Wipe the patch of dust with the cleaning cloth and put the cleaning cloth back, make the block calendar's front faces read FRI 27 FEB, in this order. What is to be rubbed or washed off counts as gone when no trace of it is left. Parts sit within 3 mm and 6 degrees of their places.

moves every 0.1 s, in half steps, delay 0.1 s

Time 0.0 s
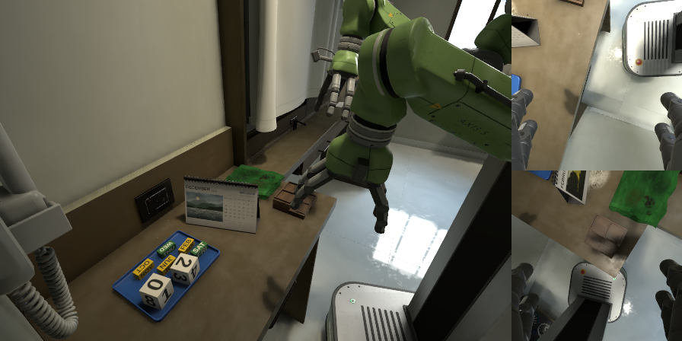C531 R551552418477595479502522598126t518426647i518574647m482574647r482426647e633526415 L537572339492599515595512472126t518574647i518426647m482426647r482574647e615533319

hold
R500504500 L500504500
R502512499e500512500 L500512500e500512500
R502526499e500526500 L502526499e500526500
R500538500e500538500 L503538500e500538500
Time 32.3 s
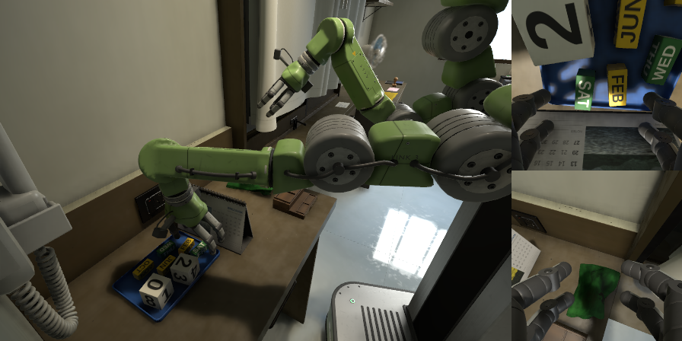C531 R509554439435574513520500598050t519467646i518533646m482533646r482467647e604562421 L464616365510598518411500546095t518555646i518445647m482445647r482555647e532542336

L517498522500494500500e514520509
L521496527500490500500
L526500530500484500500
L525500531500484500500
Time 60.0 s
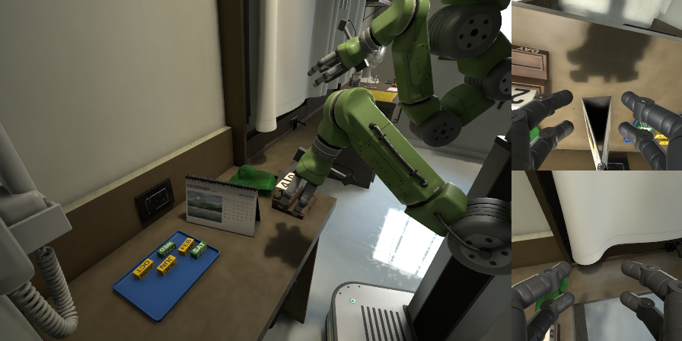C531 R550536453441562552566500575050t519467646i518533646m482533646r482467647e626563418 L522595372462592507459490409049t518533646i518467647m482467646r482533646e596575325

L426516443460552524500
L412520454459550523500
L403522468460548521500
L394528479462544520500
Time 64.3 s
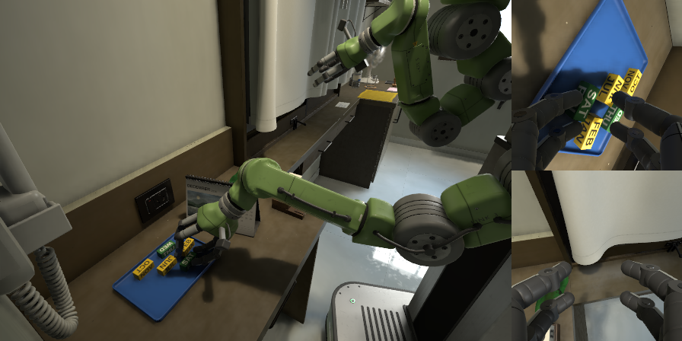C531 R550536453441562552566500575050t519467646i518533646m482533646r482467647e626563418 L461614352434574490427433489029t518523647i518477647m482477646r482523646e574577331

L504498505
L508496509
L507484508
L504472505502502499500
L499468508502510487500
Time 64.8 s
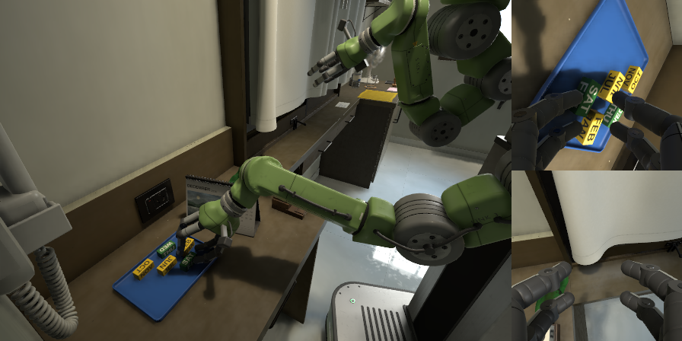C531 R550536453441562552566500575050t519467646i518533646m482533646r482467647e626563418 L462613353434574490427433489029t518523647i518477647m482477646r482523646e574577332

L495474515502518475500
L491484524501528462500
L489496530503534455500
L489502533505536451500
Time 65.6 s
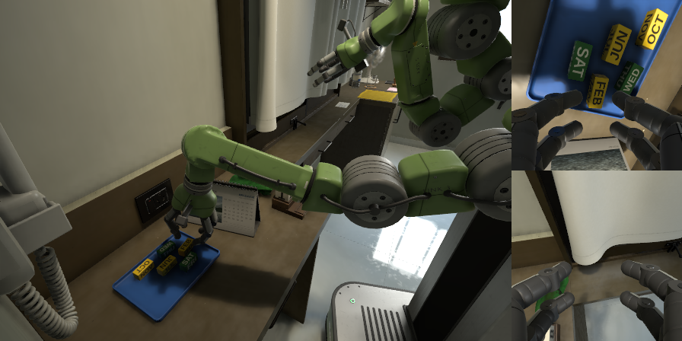C531 R550536453441562552566500575050t519467646i518533646m482533646r482467647e626563418 L460611364479597509405477519030t518523647i518477647m482477646r482523646e547558337

L496498522502524466500
L498498513503514482500
hold
hold
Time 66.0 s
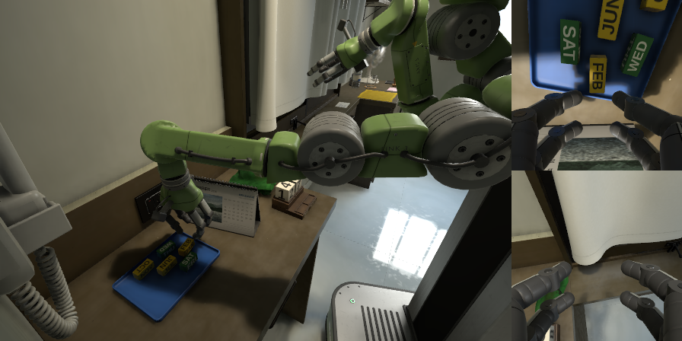C531 R550536453441562552566500575050t519467646i518533646m482533646r482467647e626563418 L459611369505599513407500536030t518523647i518477647m482477646r482523646e530541341

hold
L503508497498500501500
L503522497
L502530499
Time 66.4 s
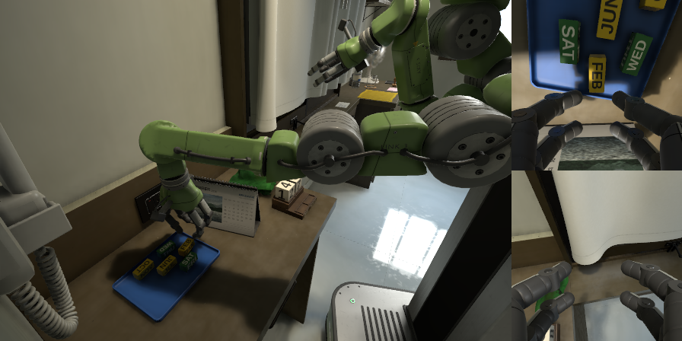C531 R550536453441562552566500575050t519467646i518533646m482533646r482467647e626563418 L459612369505599513407500536030t518523647i518477647m482477646r482523646e530542341

L502528499498498501500
L502520499
L503514500
hold
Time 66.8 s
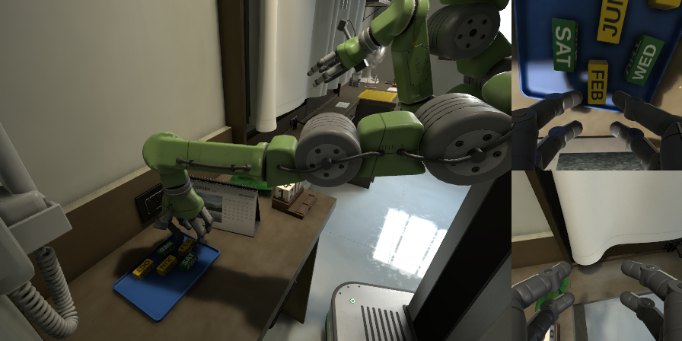C531 R550536453441562552566500575050t519467646i518533646m482533646r482467647e626563418 L459617369504599512407500536030t518523647i518477647m482477646r482523646e530543341

L502500499
L502498499
hold
Lt500497500i500503500m500502500r500498500
Lt500495500i500505500m500504500r500495500
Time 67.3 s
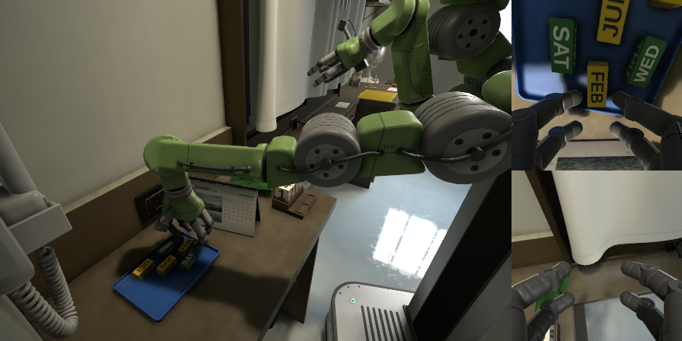C531 R550536453441562552566500575050t519467646i518533646m482533646r482467647e626563418 L459618369504599512406500535030t518523647i518477647m482477646r482523646e530543341

Lt500495500i500505500m500504500
Lt500495500i500505500m500504500r500495500
Lt500496500i500504500m500504500r500495500
Li500503500m500504500
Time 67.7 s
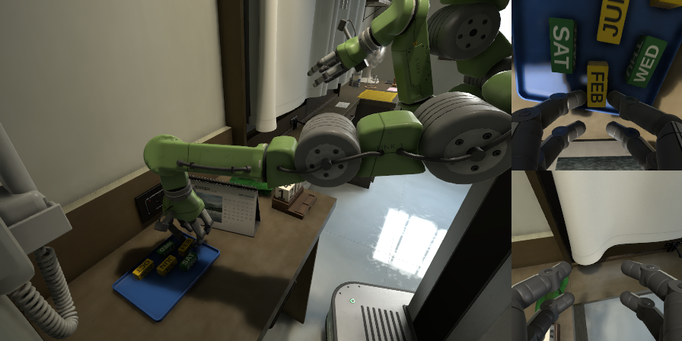C531 R550536453441562552566500575050t519467646i518533646m482533646r482467647e626563418 L459618369504599512406500535019t518517647i518482647m482481646r482518646e530543341

Lt500497499i500505499m500504499r500496499
Lt500494497i500510496m500508497r500493497
L502496499t500492496i500512495m500509496r500491496
L502482499t500493497i500511495m500506497r500494497
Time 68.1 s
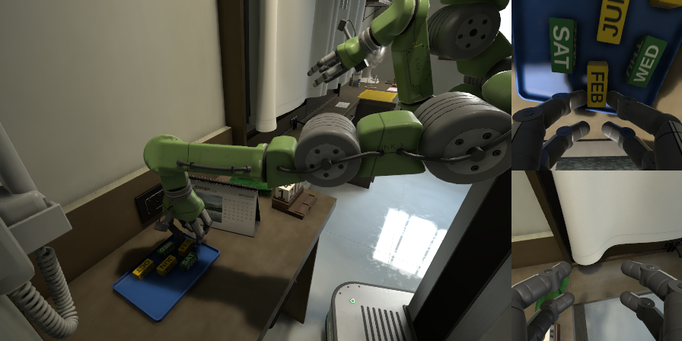C531 R550536453441562552566500575050t519467646i518533646m482533646r482467647e626563418 L459618369504599512406500535015t518515647i518484647m482487645r482512645e530543341

L503466497500498500500t500491497i500513495m500505498r500494498
L508462493500484500500t500490497m500504499
L515468487500466500500
L520480483500448500500
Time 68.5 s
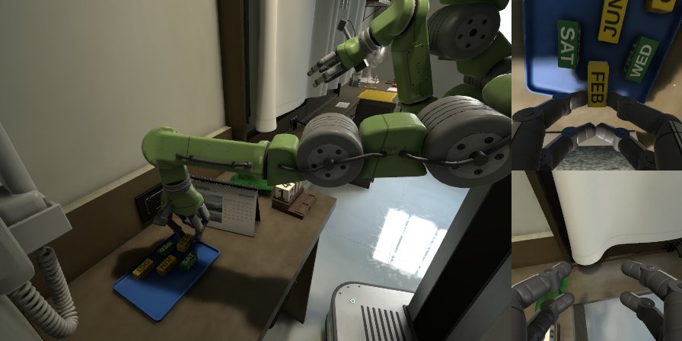C531 R550536453441562552566500575050t519467646i518533646m482533646r482467647e626563418 L459613368504599512405500532014t518515646i518485646m482493643r482506643e531543340

L523492477500434500500t500492497i500511496m500501500r500499500
L529502472500428500500t500494497i500509497m500499500r500501500
L535504467502428499500t500495498i500507498m500497501r500503501
L543504458500428497500i500506498m500496501r500503501
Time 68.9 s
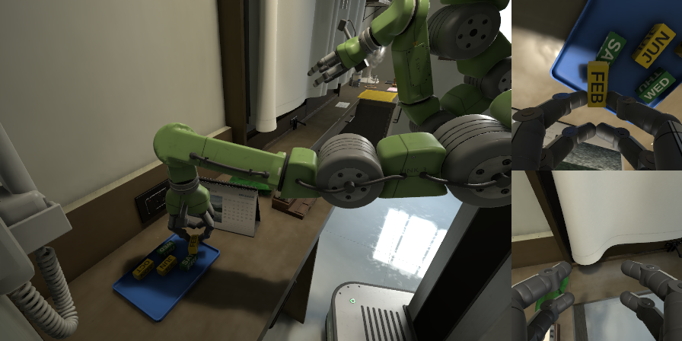C531 R550536453441562552566500575050t519467646i518533646m482533646r482467647e626563418 L463611364498599512401499489014t518515647i518485646m482492643r482507643e539552337

L550502448499428498500i500507498m500498501r500502501
L559504440499428498500t500494498i500509497m500501500r500499500
L563508435500430500500t500493497i500510496m500503499r500498499
L560516437499438498500t500493498
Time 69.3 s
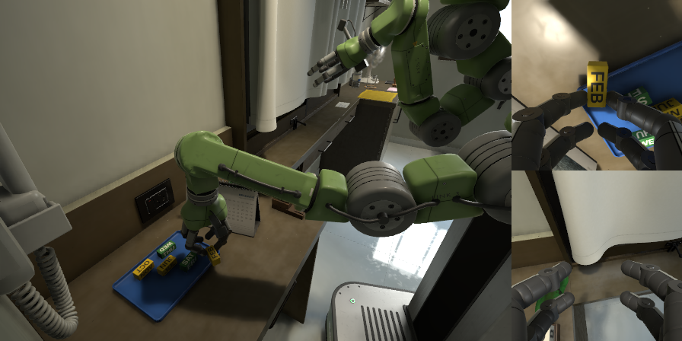C531 R550536453441562552566500575050t519467646i518533646m482533646r482467647e626563418 L473612354492599510419499442015t518515646i518484647m482490644r482509644e552562332

L552524447499450498500i500510497m500501500
L531532468500470497500i500509497
L511534488
L502522499t500495498i500507498m500498501r500502501
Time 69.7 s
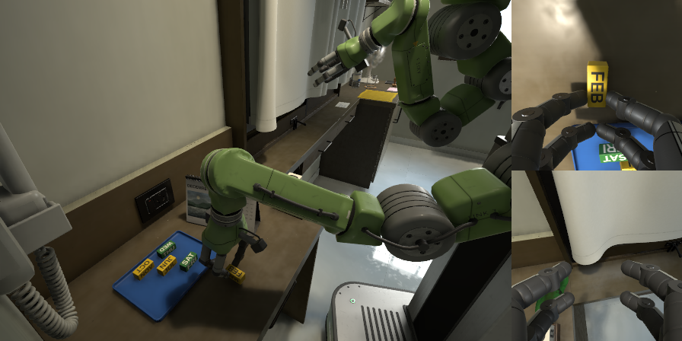C531 R550536453441562552566500575050t519467646i518533646m482533646r482467647e626563418 L483616343489599507444500417014t518515647i518484646m482492644r482507643e564570327

Lt500496498i500506498m500497501r500503501
Lt500497499i500505499m500496502r500504502
Li500504499m500496501r500504502
Lt500497499m500499500r500501501
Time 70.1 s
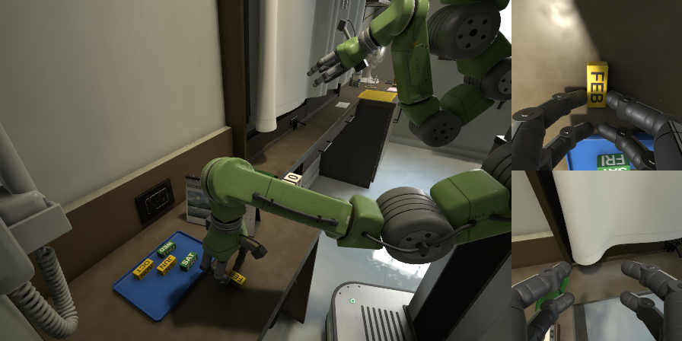C531 R550536453441562552566500575050t519467646i518533646m482533646r482467647e626563418 L483619343490599507445500417015t518515647i518484647m482489645r482510644e564571327

Lt500499499i500502499m500501499r500499499
Lt500501500i500500499
Lt500501500i500499500m500500499r500500499
Lt500502500i500498500m500498500r500502500
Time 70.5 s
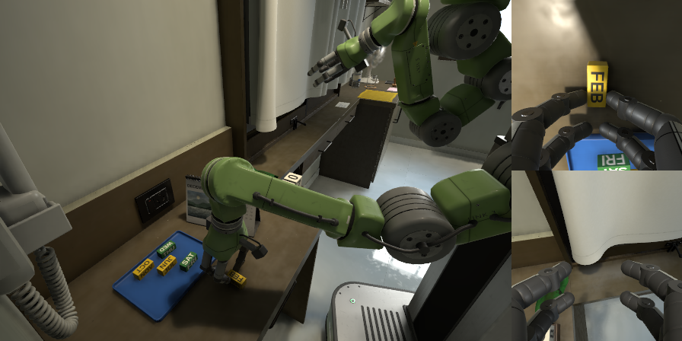C531 R550536453441562552566500575050t519467646i518533646m482533646r482467647e626563418 L483619343490599507445500417017t518516647i518483647m482488645r482510645e564571327

Lt500502500i500497500m500497500r500503500
Lt500505500i500494500m500493501r500507501
Lt500510500i500490500m500487502r500514502
Lt500514500i500486500m500482502r500519502
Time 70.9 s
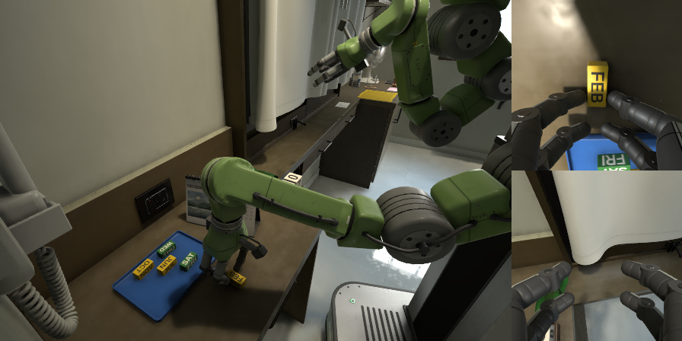C531 R550536453441562552566500575050t519467646i518533646m482533646r482467647e626563418 L483619343490599507445500417023t518519647i518480647m482485645r482514645e564571327

Lt500513500i500488500m500484501r500517501
Li500492500
Lm500494500r500506500
hold
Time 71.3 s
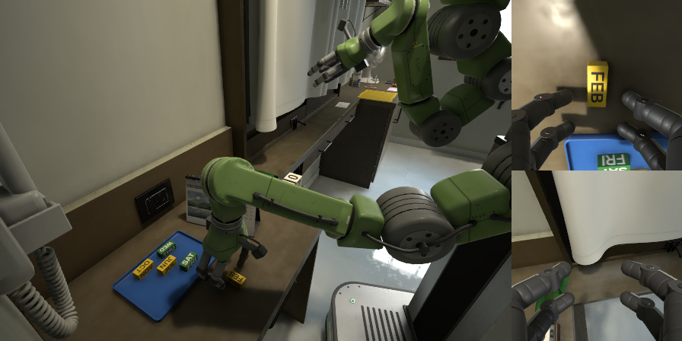C531 R550536453441562552566500575050t519467646i518533646m482533646r482467647e626563418 L483619343490599507445500417052t518534647i518466647m482467646r482533646e564571327

hold
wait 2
L501482502498500501500
L503466500498504501500
L503464497497522500500
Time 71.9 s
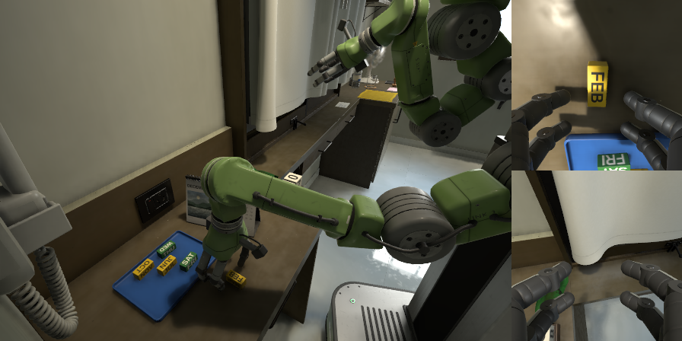C531 R550536453441562552566500575050t519467646i518533646m482533646r482467647e626563418 L483618343490599507445500417054t518535647i518465647m482465646r482535646e564570327

L505476490496544498500
L505488488494560500500
L507496486494568500500
L507498486493570498500
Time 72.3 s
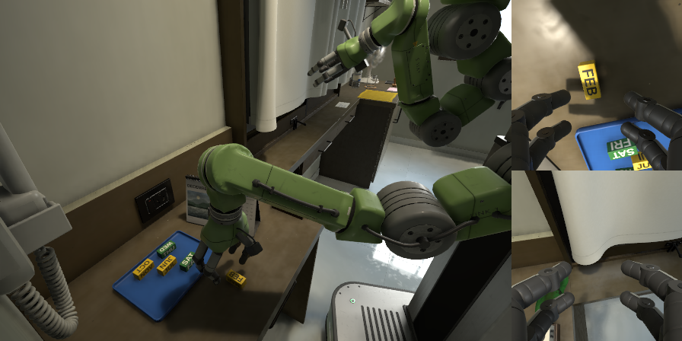C531 R550536453441562552566500575050t519467646i518533646m482533646r482467647e626563418 L483613342492599506425498434054t518535647i518465647m482465646r482535646e563567327

L505498485493572498500
L505498485493572498500
L507498486494572500500
L507498486494572500500
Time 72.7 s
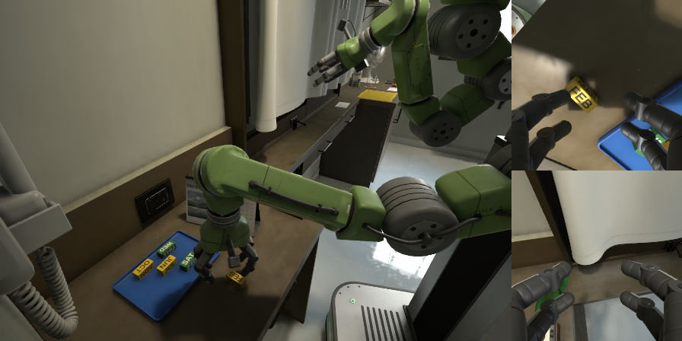C531 R550536453441562552566500575050t519467646i518533646m482533646r482467647e626563418 L484613339496600505402497479054t518535647i518465647m482465646r482535646e562565326

L507498486493572498500
L507498486493572498500
L505498488494568500500
L505498490494554500500e503484500
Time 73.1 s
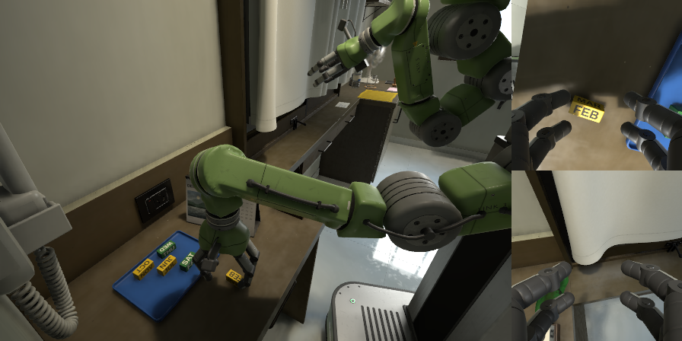C531 R550536453441562552566500575050t519467646i518533646m482533646r482467647e626563418 L485613336499600502404498530054t518535647i518465647m482465646r482535646e562562326

L505498493497536500500
L505498496499518498500
L503500497
hold
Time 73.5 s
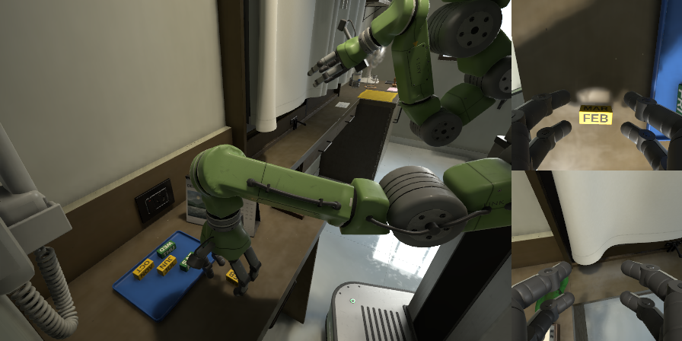C531 R550536453441562552566500575050t519467646i518533646m482533646r482467647e627563418 L486613335500600500417500555054t518535647i518465647m482465646r482535646e562560326

hold
L500510500
L500522497
L500530497
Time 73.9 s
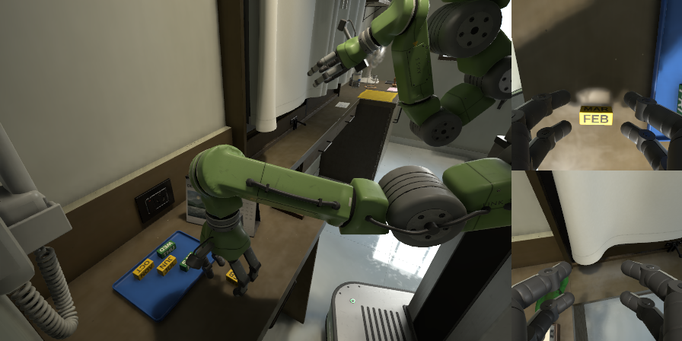C531 R550536453441562552566500575050t519467646i518533646m482533646r482467647e627563418 L486614335500600500417500555054t518535647i518465647m482465646r482535646e562560326

L502530499
L500522500
L500514500
hold
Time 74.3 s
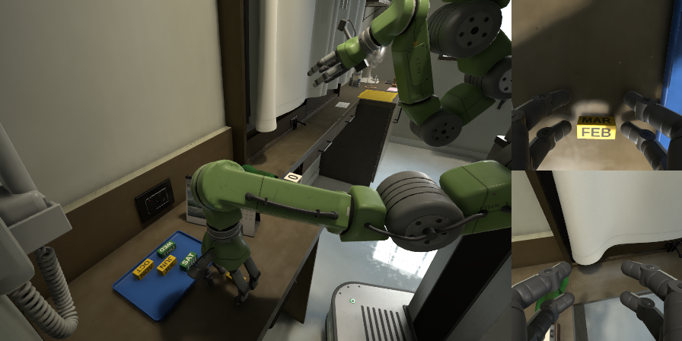C531 R550536453441562552566500575050t519467646i518533646m482533646r482467647e627563418 L486620334500600500417500555054t518535647i518465647m482465646r482535646e562562326

L503502500
hold
hold
Lt500497500i500503500m500503500r500497500
Lt500495500i500505500m500505500r500495500
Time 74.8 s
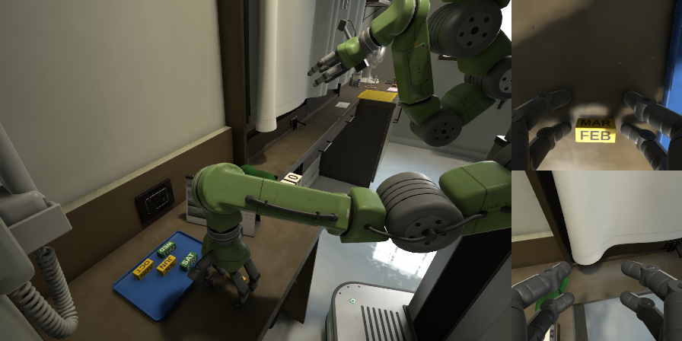C531 R550536453441562552566500575050t519467646i518533646m482533646r482467647e627563418 L486621334500600500417500555054t518535647i518465647m482465646r482535646e562563326

Lt500495500i500505500
Lt500495500i500505500m500505500r500495500
Lt500498500m500503500r500497500
Lt500494498i500509498m500508498r500492498
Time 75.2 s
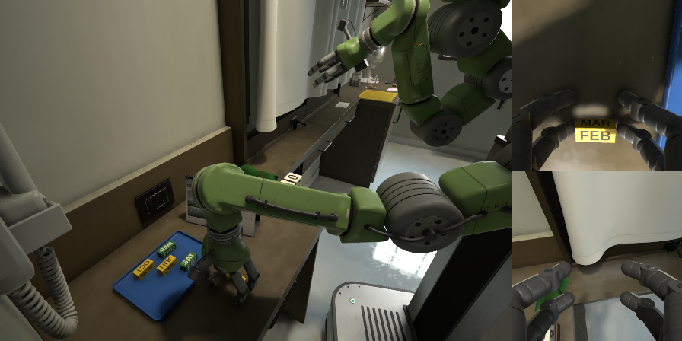C531 R550536453441562552566500575050t519467646i518533646m482533646r482467647e627563418 L486621334500600500417500555042t518529647i518471647m482470647r482530647e562563326

L502496499t500498500i500502500m500501500r500499500
L502484499t500496499i500505499m500506499r500494499
L504470502500502503500t500502501i500497501m500501501r500499501
L514456517498508510500m500502500
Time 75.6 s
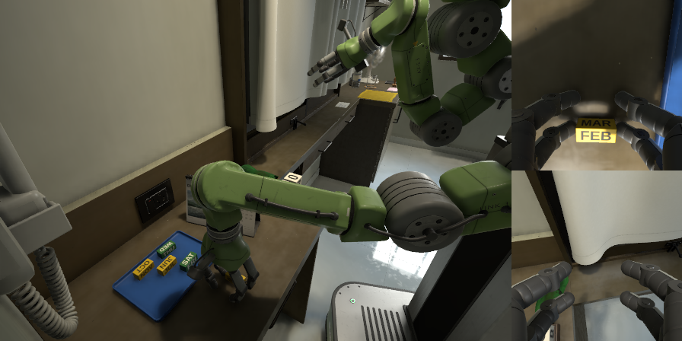C531 R550536453441562552566500575050t519467646i518533646m482533646r482467647e627563418 L486619334500600500417500555034t518525646i518476646m482471646r482528646e562562326

L530450535495516518500m500502500
L550452557492530531500r500498500
L564460574489540542500m500503500r500497499
L572466583487544546500
